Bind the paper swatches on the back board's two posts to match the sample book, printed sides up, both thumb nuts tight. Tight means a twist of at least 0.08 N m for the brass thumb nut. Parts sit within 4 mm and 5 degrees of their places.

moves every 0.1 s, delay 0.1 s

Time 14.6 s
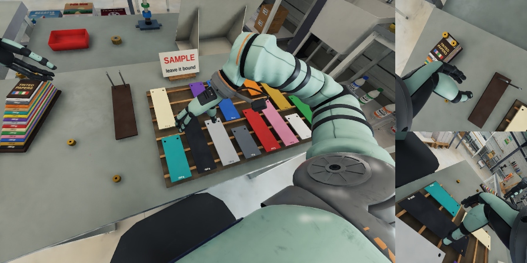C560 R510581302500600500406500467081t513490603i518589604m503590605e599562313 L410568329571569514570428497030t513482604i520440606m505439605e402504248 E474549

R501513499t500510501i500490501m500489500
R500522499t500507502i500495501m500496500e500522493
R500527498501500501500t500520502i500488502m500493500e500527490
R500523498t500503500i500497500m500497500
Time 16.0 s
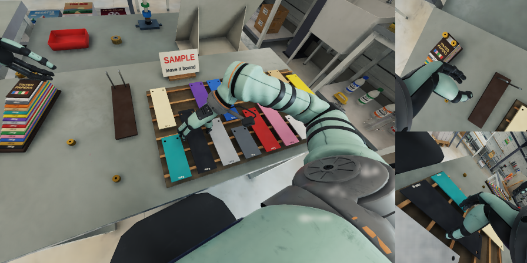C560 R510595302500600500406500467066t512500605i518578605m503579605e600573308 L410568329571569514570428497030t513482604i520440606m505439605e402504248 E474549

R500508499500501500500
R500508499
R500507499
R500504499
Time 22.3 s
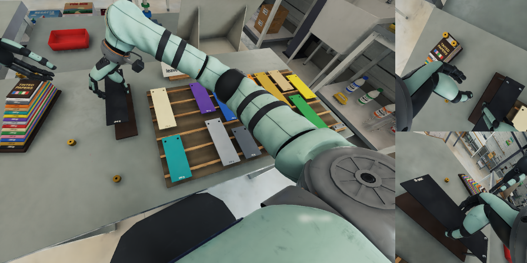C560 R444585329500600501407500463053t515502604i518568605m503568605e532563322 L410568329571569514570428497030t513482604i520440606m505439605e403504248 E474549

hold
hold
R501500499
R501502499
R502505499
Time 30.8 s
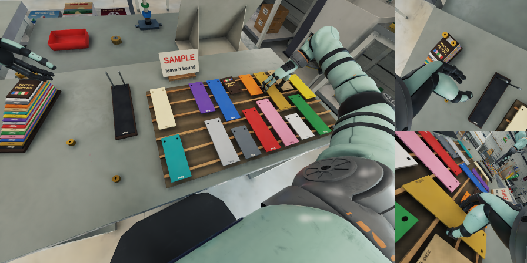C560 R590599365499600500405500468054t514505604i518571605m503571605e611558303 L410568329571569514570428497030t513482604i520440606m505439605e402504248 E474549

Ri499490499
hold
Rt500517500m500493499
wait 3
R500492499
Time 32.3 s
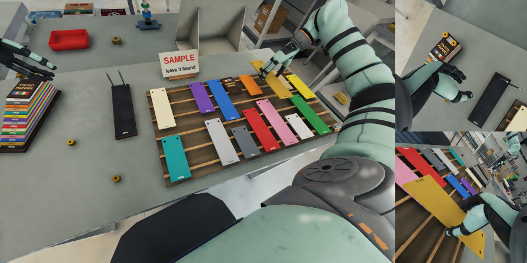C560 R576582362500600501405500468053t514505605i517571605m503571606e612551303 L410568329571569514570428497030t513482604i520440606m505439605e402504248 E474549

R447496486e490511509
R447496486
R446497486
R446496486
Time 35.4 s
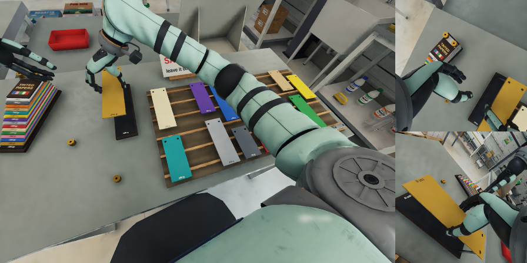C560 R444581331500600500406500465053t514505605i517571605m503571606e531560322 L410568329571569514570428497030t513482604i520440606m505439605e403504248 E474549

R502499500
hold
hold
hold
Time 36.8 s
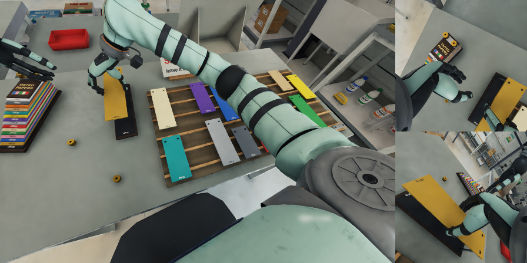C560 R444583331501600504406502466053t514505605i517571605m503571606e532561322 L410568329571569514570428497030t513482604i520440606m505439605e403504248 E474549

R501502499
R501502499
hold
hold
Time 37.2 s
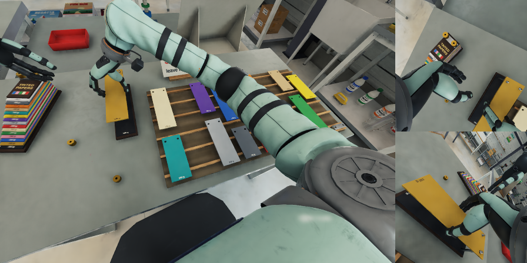C560 R444585331501600504406502466053t514505605i517571605m503571606e532563322 L410568329571569514570428497030t513482604i520440606m505439605e403504248 E474549

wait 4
R501499499
R501501500
R502506500
R502509499
R501510499
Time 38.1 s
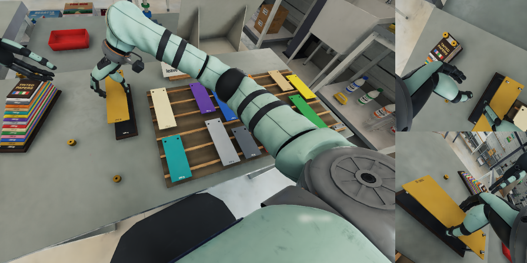C560 R444587331501600504406502466053t514505605i517571605m503571606e532564322 L410568329571569514570428497030t513482604i520440606m505439605e403504248 E474549

R501511499
R501511499
R501510499
R501510499
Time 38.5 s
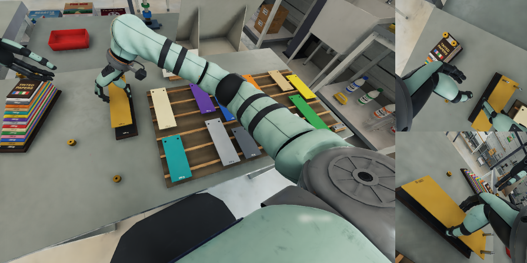C560 R444592331501600504406502466053t514505605i517571605m503571606e533568321 L410568329571569514570428497030t513482604i520440606m505439605e403504248 E474549

R501511499
R501511499
R501509499
R501506499
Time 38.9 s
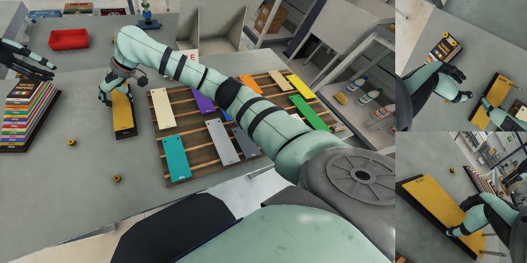C560 R444598331501600504406502466053t514505605i517571605m503571606e533571320 L410568329571569514570428497030t513482604i520440606m505439605e403504248 E474549

R501502499
R501500499
hold
hold
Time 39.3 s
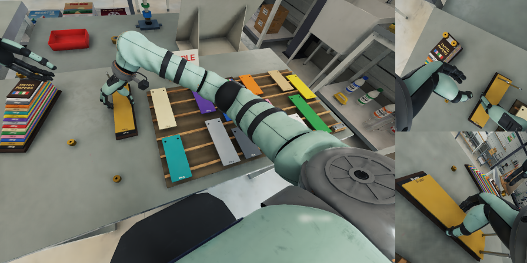C560 R444599331501600504406502466053t514505605i517571605m503571606e533571320 L410568329571569514570428497030t513482604i520440606m505439605e403504248 E474549

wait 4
Rt500509500i500498500m500497500
Rt500501500i500499500m500499500
Rt500499500i500501500m500501500
Rt500498500i500501500m500501500
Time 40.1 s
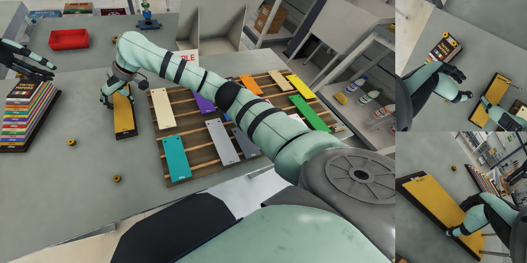C560 R444600331501600504406502466056t514503605i517572605m503572606e533571320 L410568329571569514570428497030t513482604i520440606m505439605e403504248 E474549

Rt500498500i500502500m500502500
Rt500498500i500503500m500503500
Rt500498500i500503500m500503500
Rt499498500i500505500m500506499
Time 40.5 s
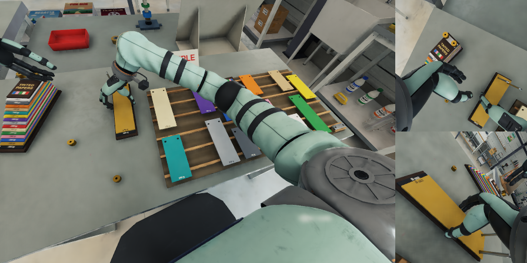C560 R444600331501600504406502466061t514501605i517574605m503574606e533571320 L410568329571569514570428497030t513482604i520440606m505439605e403504248 E474549

Rm500504499
Rt499500499
hold
hold
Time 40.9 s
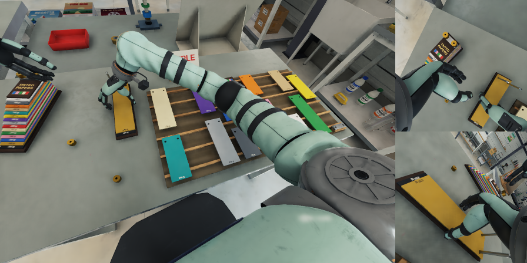C560 R444600331501600504406502466066t513500605i517578605m503579605e533571320 L410568329571569514570428497030t513482604i520440606m505439605e403504248 E474549

R502494500
R503486500
R511482502
R525483507
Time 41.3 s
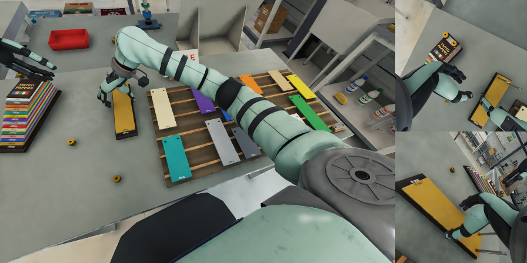C560 R446595332501600504406502466066t513500604i517578605m503579605e535569321 L410568329571569514570428497030t513482604i520440606m505439605e403504248 E474549

R538486512
R547489514499501500500
R551492513
R552495511498500500500
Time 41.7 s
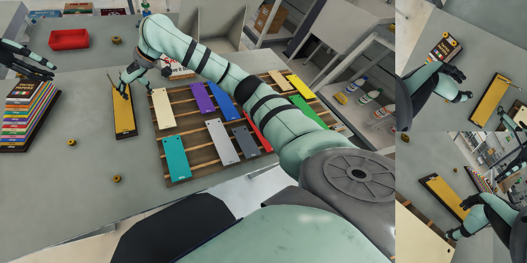C560 R465591338500600504406501467066t513500604i517578605m503579605e552568324 L410568329571569514570428497030t513482604i520440606m505439605e402504248 E474549

R553497508
R554498507e543503495
R554499506499500499500e542503492
R553500505
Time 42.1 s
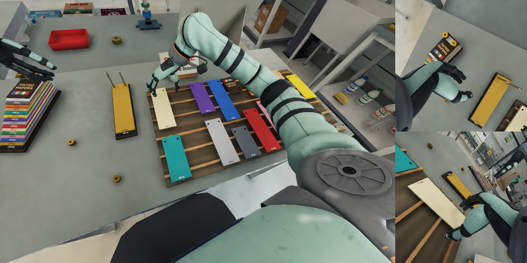C560 R485590341499600503406500467066t513500604i517578605m503579605e567569323 L410568329571569514570428497030t513482604i520440606m505439605e402504248 E474549

R553500505498500499500
R553499505
R553500505499501500500
R553501504
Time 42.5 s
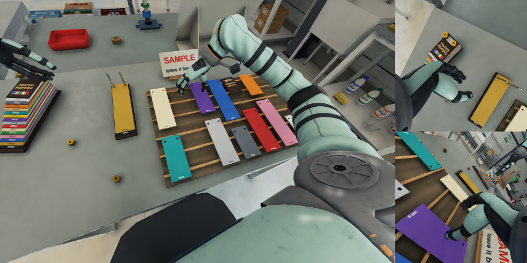C560 R509590344500600501405500467066t513500604i517578605m503579605e587568318 L410568329571569514570428497030t513482604i520440606m505439605e402504248 E474549

R551502504499500499500
R547505504e525497483
R538508504499500499500
R527508502
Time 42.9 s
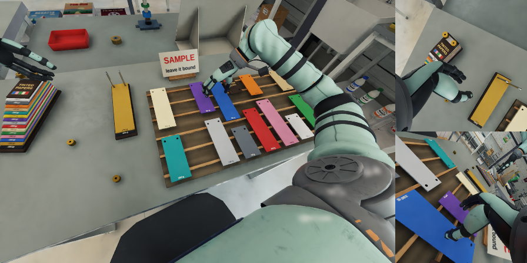C560 R532593346499600500405499468066t513500604i517578605m503579605e604565308 L410568329571569514570428497030t513482604i520440606m505439605e402504248 E474549

R515505501
R506501500
hold
hold
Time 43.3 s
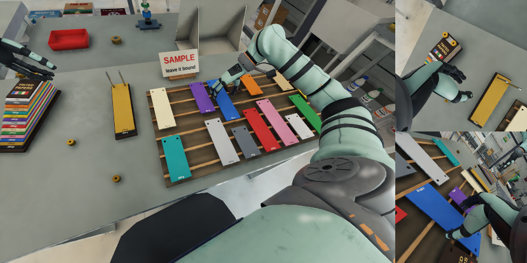C560 R536595347500600500405500468066t513500604i517578605m503579605e607565306 L410568329571569514570428497030t513482604i520440606m505439605e402504248 E474549

hold
hold
R499498498
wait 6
R499504499
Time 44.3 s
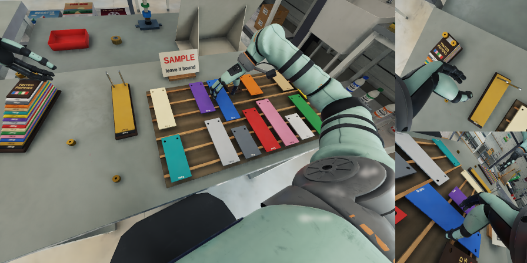C560 R536595347500600500405500468066t513500604i517578605m503579605e606565306 L410568329571569514570428497030t513482604i520440606m505439605e402504248 E474549

R499509499
R499509498
R500506498
R500503499
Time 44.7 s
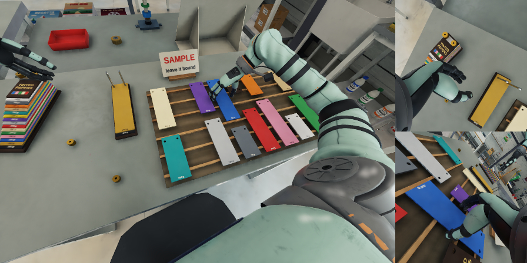C560 R535599347500600500405500468066t513500604i517578605m503579605e606567305 L410568329571569514570428497030t513482604i520440606m505439605e402504248 E474549

R500500499
hold
hold
Rt501510500i500490500m500491500
hold
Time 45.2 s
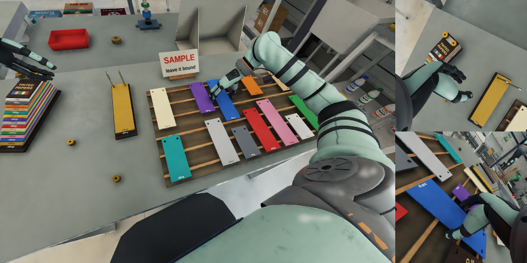C560 R535599347500600500405500468065t513501604i517578605m503578605e606568305 L410568329571569514570428497030t513482604i520440606m505439605e402504248 E474549

Ri500491500m500492500
Rt501510500i501492500m500492500
Rt501512500i501491500m500492500
Ri501490500
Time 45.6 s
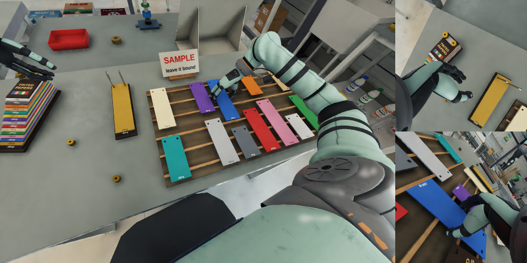C560 R535599347500600500405500468054t514505604i518571605m503571605e606568305 L410568329571569514570428497030t513482604i520440606m505439605e402504248 E474549

Ri500490499m500494499
Rt501513500m500495499
Ri499490499
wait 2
R500492499
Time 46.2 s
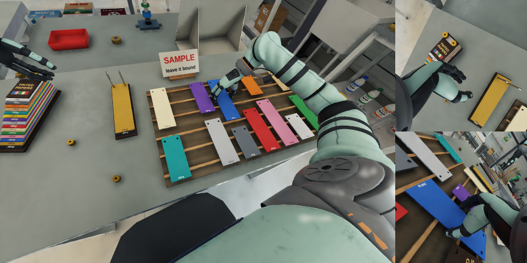C560 R535599347500600500405500468054t514503605i518569605m503570606e606568305 L410568329571569514570428497030t513482604i520440606m505439605e402504248 E474549

R499483499
R498473498
R495467497
R483469496
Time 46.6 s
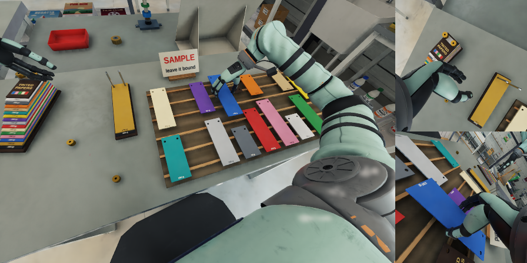C560 R535591346500600500405500468054t515503605i518569605m503570606e606564306 L410568329571569514570428497030t513482604i520440606m505439605e402504248 E474549

R468475494500499501500
R456483492
R449491491
R446494490500500500500
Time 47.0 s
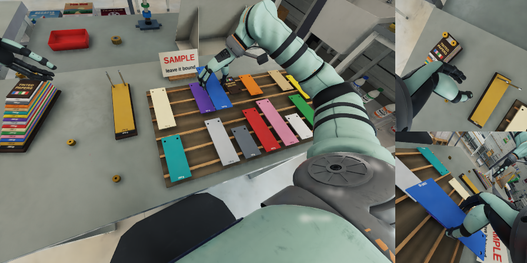C560 R516582344500600500406500467054t515503605i518569605m503570606e595560316 L410568329571569514570428498030t513482604i520440606m505439605e402504248 E474549

R446494489
R446494489e454508518
R446494490
R446494490500499501500
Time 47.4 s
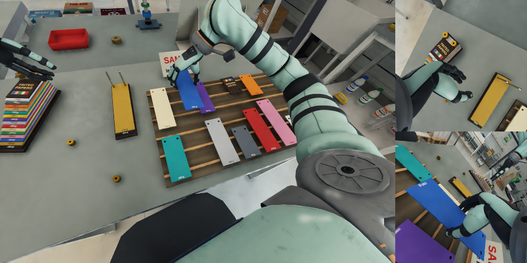C560 R496580340501600500406501467054t515503605i518569605m503569606e581562322 L410568329571569514570428497030t513482604i520440606m505439605e402504248 E474549

R446495490
R446495490
R446496489
R446498489501500501500
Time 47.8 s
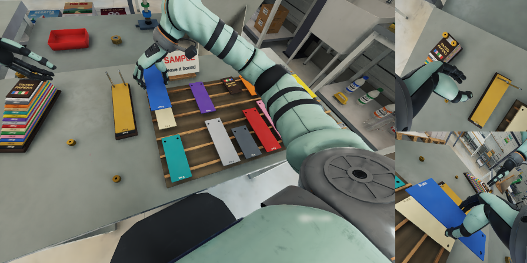C560 R469578335501600499406501466054t515503605i518569605m503569606e554560327 L410568329571569514570428497030t513482604i520440606m505439605e402504248 E474549

R448500490
R454502491
R462503493
R473503495
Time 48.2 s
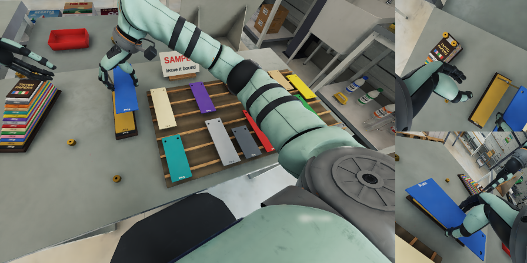C560 R450579332501600499406501465054t515503605i518569605m503569606e539559325 L410568329571569514570428497030t513482604i520440606m505439605e403504248 E474549

R483502496
R493500497
hold
R501499499
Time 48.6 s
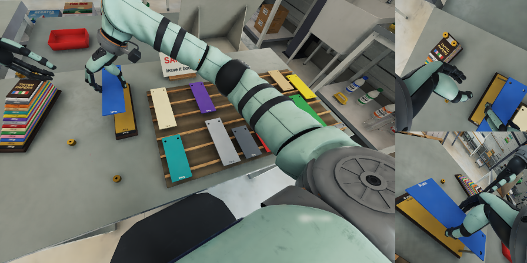C560 R443580331500600500406500466054t515503605i518569605m503569606e531558323 L410568329571569514570428497030t513482604i520440606m505439605e403504248 E474549

hold
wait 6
R502498500
hold
hold
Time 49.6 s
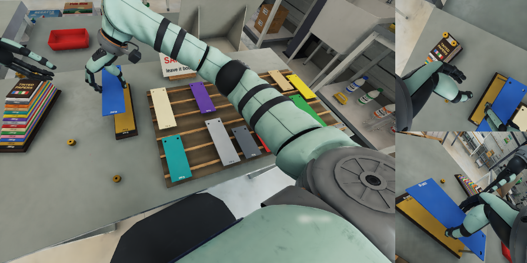C560 R443580331500600500406500466054t515503605i518569605m503569606e531558323 L410568329571569514570428497030t513482604i520440606m505439605e403504248 E474549

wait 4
R502501498501499500500
R502503497502499500500
R502503498
R501503499
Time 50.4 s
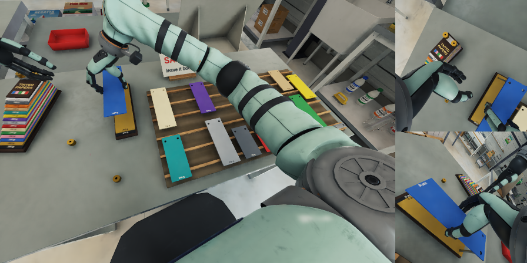C560 R444582331500600501406501465054t515503605i518569605m503569606e532559323 L410568329571569514570428497030t513482604i520440606m505439605e403504248 E474549

R501503499
R501503499
R501503499
R501502499
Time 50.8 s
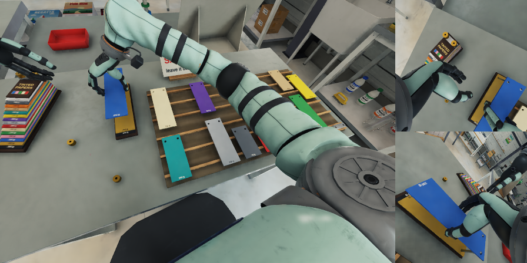C560 R444584331500600502406501465054t515503605i518569605m503569606e532561323 L410568329571569514570428497030t513482604i520440606m505439605e403504248 E474549

hold
R501499499
hold
hold
hold
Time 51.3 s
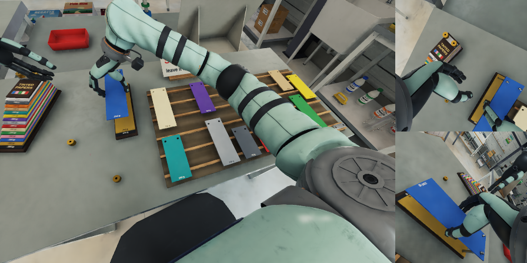C560 R444585331500600502406501465054t515503605i518569605m503569606e532561323 L410568329571569514570428497030t513482604i520440606m505439605e403504248 E474549

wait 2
R501499499
R502501499
R502506499
R501511500
R501512500
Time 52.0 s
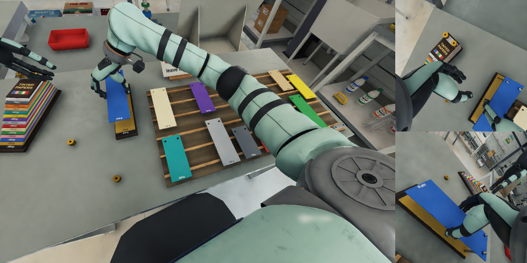C560 R444588331500600501406501465054t515503605i518569605m503569606e532563322 L410568329571569514570428497030t513482604i520440606m505439605e403504248 E474549

R501512499
R501512499
R501512499
R501513499
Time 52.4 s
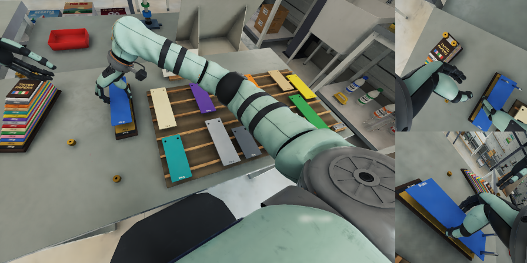C560 R444594331500600501406501465054t515503605i518569605m503569606e533566321 L410568329571569514570428497030t513482604i520440606m505439605e403504248 E474549

R501512499
R501507499
R501502499
hold
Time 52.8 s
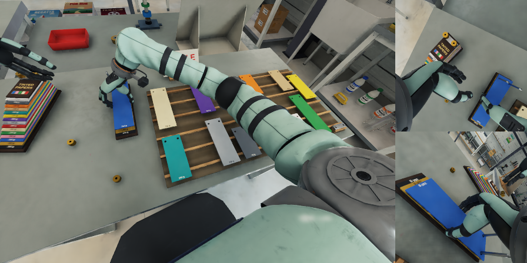C560 R444598331500600501406501465054t515503605i518569605m503569606e533569320 L410568329571569514570428497030t513482604i520440606m505439605e403504248 E474549

hold
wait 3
R501499499t500507500i500499500m500498500
Rt501500500i500499500m500499500
Rt500499500i500501500m500501500
